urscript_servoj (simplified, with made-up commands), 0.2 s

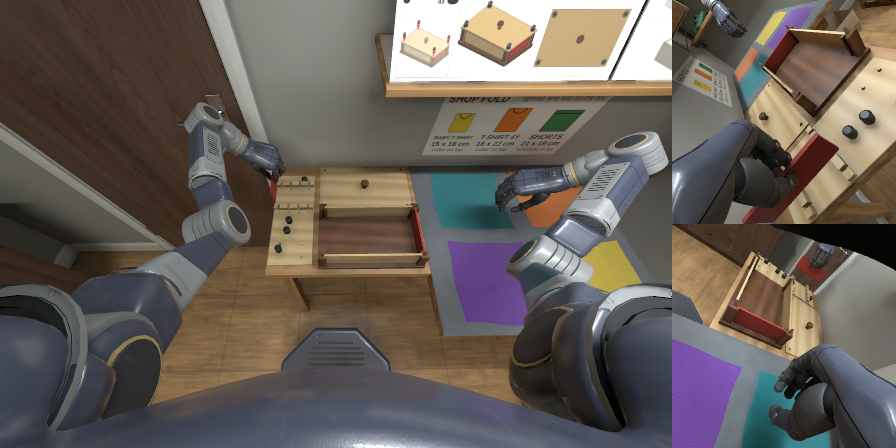R joints 45 54 1 46 34 -115 -109, 469 -472 173, 0 -1 -100, 27 96 0, 15, tips 15 32 124, 21 62 125, 3 62 125, -13 62 122, -27 64 109. L joints 5 56 21 36 21 -98 -116, 610 199 132, 17 -5 -98, 15 99 -2, 0, tips 16 -39 124, 22 -55 126, 3 -52 124, -12 -49 122, -28 -50 110. Torso joints 661. Base. Head 0 60. Camera 101 -1 725, 50 0 -87, 0 -100 0
right: servoj([0.7838, 0.9497, 0.0217, 0.7967, 0.5971, -2.0141, -1.9010])
right: rq_move(215)
right: set_thumb([0.015, 0.032, 0.124])
right: set_index([0.021, 0.062, 0.125])
right: set_middle([0.003, 0.062, 0.125])
right: set_ring([-0.013, 0.062, 0.122])
right: set_little([-0.027, 0.064, 0.109])
left: servoj([0.0925, 0.9804, 0.3692, 0.6225, 0.3737, -1.7133, -2.0311])
left: rq_move(255)
left: set_thumb([0.016, -0.039, 0.124])
left: set_index([0.022, -0.055, 0.126])
left: set_middle([0.003, -0.052, 0.124])
left: set_ring([-0.012, -0.049, 0.122])
left: set_little([-0.028, -0.050, 0.110])
set_torso([0.661])
set_base([0.000, 0.000, 0.0000])
set_head([0.0017, 1.0488])

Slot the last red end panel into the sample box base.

right: set_ring([-0.013, 0.061, 0.122])
left: servoj([0.0560, 0.9585, 0.3724, 0.7584, 0.3856, -1.8038, -1.9654])
left: set_thumb([0.019, -0.073, 0.106])
left: set_index([0.019, -0.032, 0.115])
left: set_middle([0.004, -0.044, 0.121])
left: set_ring([-0.011, -0.044, 0.119])
left: set_little([-0.027, -0.051, 0.110])
set_base([0.000, 0.000, 0.0005])
set_head([0.0002, 1.0481])
